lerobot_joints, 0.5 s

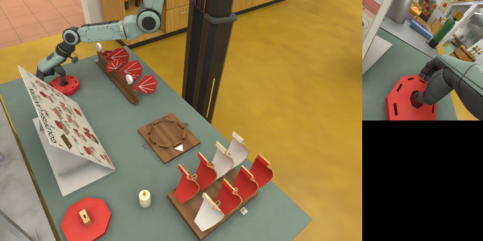R joints 19 6 75 18 -42 -28, 607 -113 791, 8 -1 -100, 100 -1 8, 46, tips 20 23 149, 31 88 150, 8 89 150, -13 48 79. Torso joints 787. Base. Camera 440 966 1584, -29 -62 -73, -93 37 6
{"j1.pos": 18.7, "j2.pos": 5.6, "j3.pos": 75.4, "j4.pos": 17.8, "j5.pos": -42.3, "j6.pos": -27.5, "grip.pos": 40, "thumb_x.pos": 19.6, "thumb_y.pos": 23.0, "thumb_z.pos": 148.9, "index_x.pos": 30.7, "index_y.pos": 88.3, "index_z.pos": 150.1, "middle_x.pos": 7.9, "middle_y.pos": 88.7, "middle_z.pos": 149.9, "ring_x.pos": -13.4, "ring_y.pos": 48.2, "ring_z.pos": 79.4, "t1.pos": 787.0, "forward.pos": 0.0, "left.pos": 0.0, "turn_left.pos": 0.0}

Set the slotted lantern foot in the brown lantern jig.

{"j1.pos": 18.6, "j2.pos": 5.7, "j3.pos": 74.9, "j4.pos": 17.9, "j5.pos": -41.9, "j6.pos": -27.5, "grip.pos": 23, "thumb_x.pos": 20.5, "thumb_y.pos": 42.7, "thumb_z.pos": 144.4, "index_x.pos": 29.9, "index_y.pos": 77.6, "index_z.pos": 148.1, "middle_x.pos": 7.9, "middle_y.pos": 79.0, "middle_z.pos": 146.9, "ring_x.pos": -13.4, "ring_y.pos": 48.3, "ring_z.pos": 75.8, "t1.pos": 787.0, "forward.pos": 0.0, "left.pos": 0.0, "turn_left.pos": 0.0}
